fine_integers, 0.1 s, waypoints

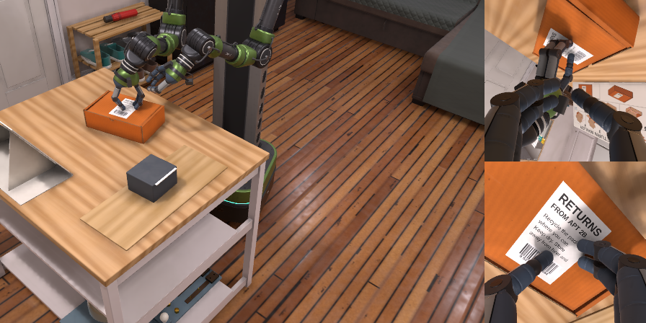R 591 -204 94, 0 0 -100, -70 71 0, 28, tips 0 -23 146, 12 22 147, -12 22 147. L 593 -103 208, 6 -79 -62, 90 30 -30, 14, tips 0 16 146, 12 -14 146, -12 -15 147. Base. Camera 1876 619 1051, -75 -22 -63, -32 94 6
59071,-20439,9361,11964,-29012,-22,2818,0,-2309,14553,1151,2222,14656,-1151,2217,14665,59331,-10290,20757,12811,20780,-9652,1376,0,1607,14560,1152,-1447,14648,-1151,-1511,14678,0,0,0

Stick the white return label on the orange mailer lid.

59036,-23018,9551,12049,-29019,31,2904,0,-2371,14516,1151,2222,14756,-1151,2171,14664,59301,-10342,20785,12815,20780,-9639,1428,0,1553,14565,1152,-1453,14648,-1152,-1440,14673,8,-11,1
